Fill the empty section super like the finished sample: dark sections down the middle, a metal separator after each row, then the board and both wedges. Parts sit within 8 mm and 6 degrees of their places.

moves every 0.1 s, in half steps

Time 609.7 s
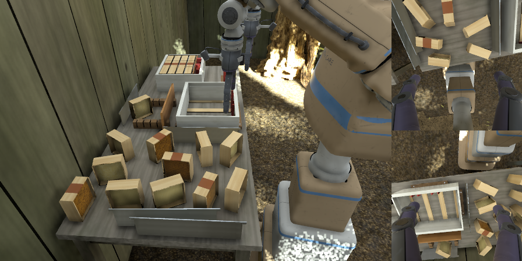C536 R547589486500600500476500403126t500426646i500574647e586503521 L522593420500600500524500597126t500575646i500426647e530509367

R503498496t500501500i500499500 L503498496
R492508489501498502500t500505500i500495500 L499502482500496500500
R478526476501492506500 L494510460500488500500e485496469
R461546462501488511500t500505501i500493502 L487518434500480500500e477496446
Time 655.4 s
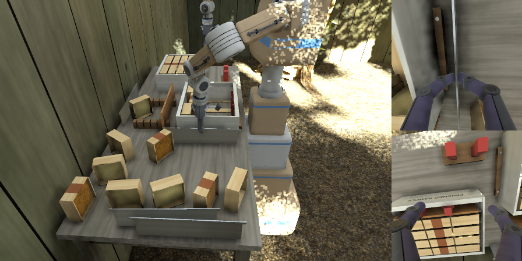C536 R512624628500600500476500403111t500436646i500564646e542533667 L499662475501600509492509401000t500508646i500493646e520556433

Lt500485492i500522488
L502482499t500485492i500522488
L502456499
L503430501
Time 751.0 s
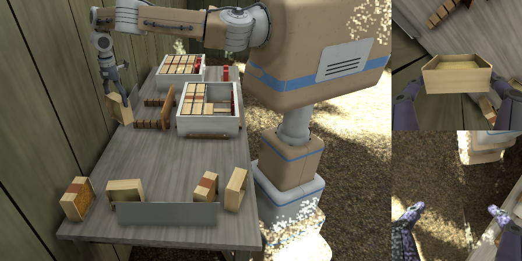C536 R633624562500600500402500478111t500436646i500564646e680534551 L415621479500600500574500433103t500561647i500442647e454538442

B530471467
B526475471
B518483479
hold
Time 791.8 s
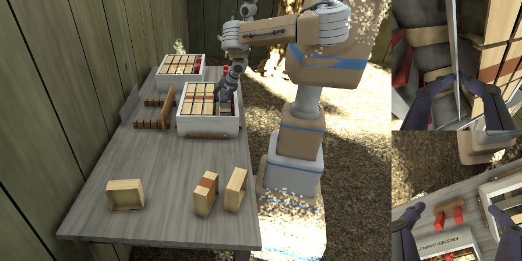C536 R563624596500600500453500412111t500436646i500564646e602534626 L523658532466590528408462508002t500509646i500491646e532563470

Lt500504500i500496500
hold
Li500498500
Lt500501500i500498500
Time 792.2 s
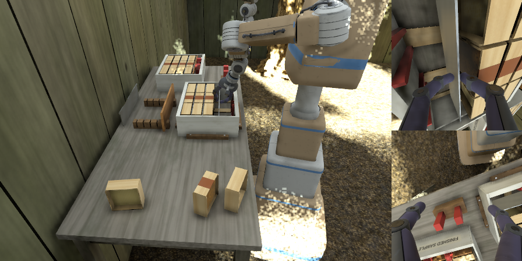C536 R563624596500600500453500412111t500436646i500564646e602534626 L523658532466590528408462508009t500513646i500488646e532563470

L506486494499500498500t500501500
L510466490500500496500
L510454490498500488500t500501500
L505454493496500477500t500501500
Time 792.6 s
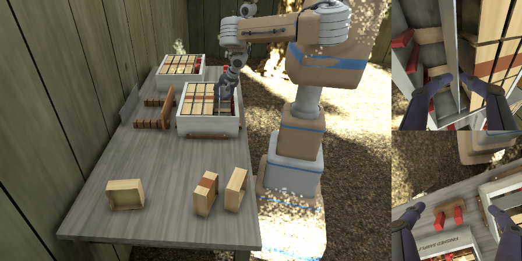C536 R563624596500600500453500412111t500436646i500564646e602534626 L525652531472592527405468509011t500514646i500486646e530559468

L502456499497500470500
L498458501497500465500
L496460502497500465500
L498464501499500469500
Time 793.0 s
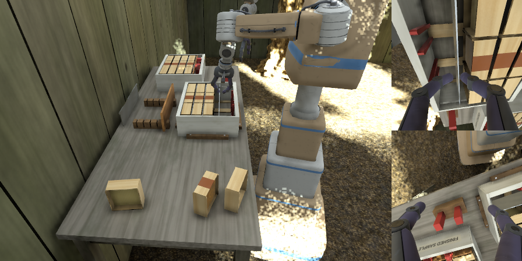C536 R563624596500600500453500412111t500436646i500564646e602534626 L525644532495597525401492509012t500514646i500486647e527554465

L500472500499500478500
hold
L501494497
L503496496500500500500
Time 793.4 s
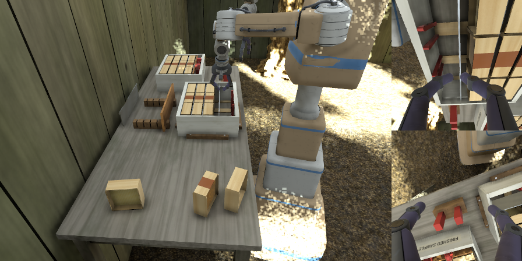C536 R563624596500600500453500412111t500436646i500564646e602534626 L525641532502597525400500509012t500514646i500486647e526552464

hold
L501498497
hold
hold
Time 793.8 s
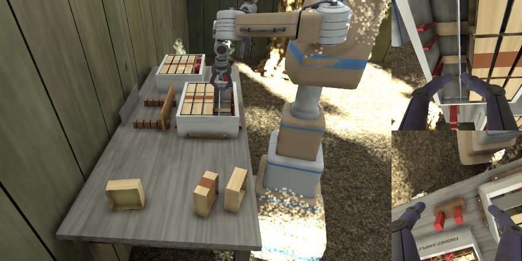C536 R563624596500600500453500412111t500436646i500564646e602534626 L525641532502597525400500509012t500514646i500486647e526552464

hold
hold
hold
hold
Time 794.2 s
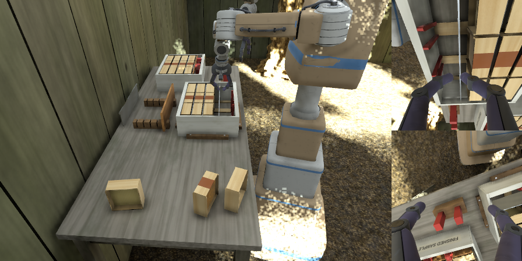C536 R563624596500600500453500412111t500436646i500564646e602534626 L525641532502597525400500509012t500514646i500486647e526552464

hold
hold
hold
hold
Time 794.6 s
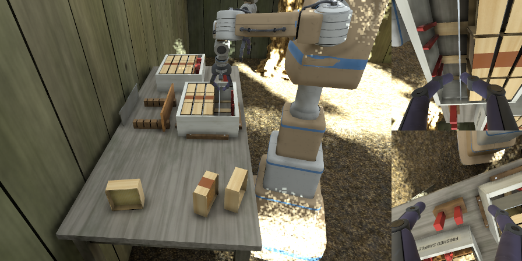C536 R563624596500600500453500412111t500436646i500564646e602534626 L525641532502597525400500509012t500514646i500486647e526552464

hold
B499502501
B496510506
B490522513
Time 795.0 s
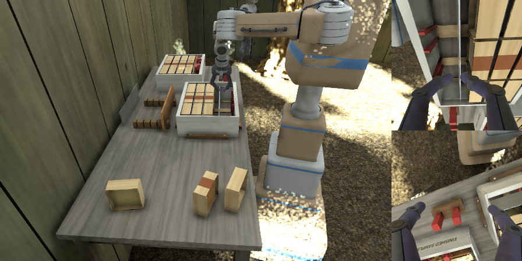C536 R562625594500600499454499411111t500436646i500564646e601534624 L525642529502597524400500508012t500514646i500486647e527552462

B483534519
B479543524
B479544525
B480541524
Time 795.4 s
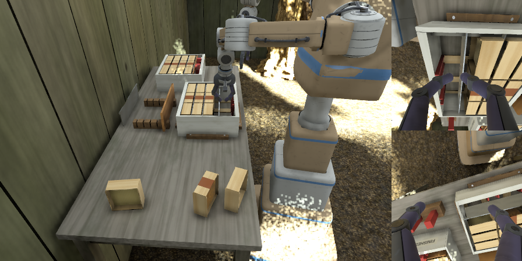C536 R558623568500600500460500408111t500436646i500564646e595534604 L525641501500597526400500501012t500514646i500486647e531552437

B483534520
B490522513
hold
hold
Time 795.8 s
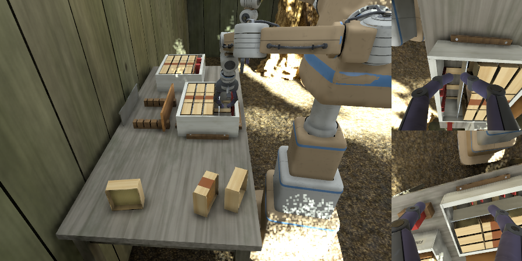C536 R557624558500600500463500407111t500436646i500564646e592534593 L526641490499597525400500498012t500514646i500486647e535552424

hold
hold
hold
hold
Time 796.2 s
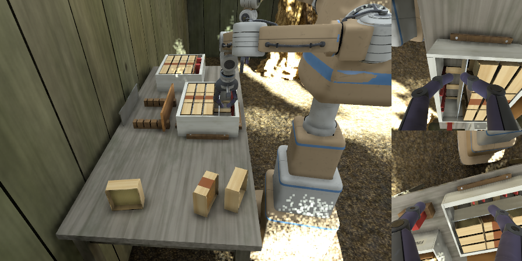C536 R557624559500600500463500407111t500436646i500564646e592534593 L526641491499597525400500498012t500514646i500486647e535552423

hold
hold
hold
hold
